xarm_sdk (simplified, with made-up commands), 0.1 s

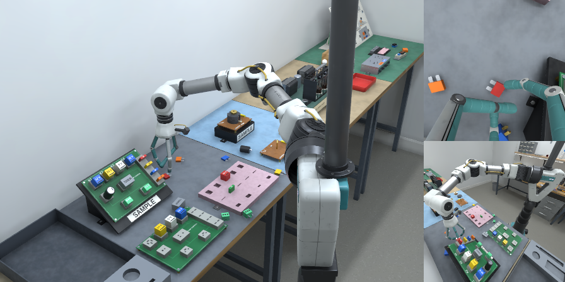R 533 -573 50, 1 1 -100, 64 77 1, 41, tips 0 32 176, 21 12 200, -22 12 200. Base. Camera 147 977 1118, 12 -85 -52, -99 -13 -2
arm.set_servo_cartesian([532.8, -573.1, 49.5, 179.6, 0.0, 140.3])
arm.set_gripper_position(202)
arm.move_thumb(0.0, 32.5, 176.0)
arm.move_index(21.1, 12.0, 199.9)
arm.move_middle(-21.7, 11.9, 199.9)
base.move(0.0, 0.0, 0.0)

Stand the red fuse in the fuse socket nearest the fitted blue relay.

arm.set_servo_cartesian([535.4, -574.6, 42.8, 179.6, 0.0, 140.3])
arm.move_thumb(0.0, 32.6, 175.9)
arm.move_index(21.0, 11.8, 200.0)
arm.move_middle(-21.6, 11.7, 199.9)
